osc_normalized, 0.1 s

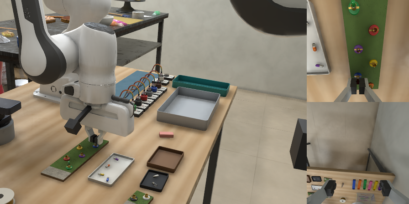R 694 -360 241, 0 0 -100, 0 -100 0, 80. L 267 46 30, 0 -5 -100, -98 19 -1, 4. Camera 575 -658 444, -21 90 -37, 97 25 7

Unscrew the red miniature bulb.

[0.000, 0.000, 0.000, 0.000, 0.000, 0.000, -1.00, 0.001, 0.000, 0.000, -0.004, 0.012, 0.007, 0.65]
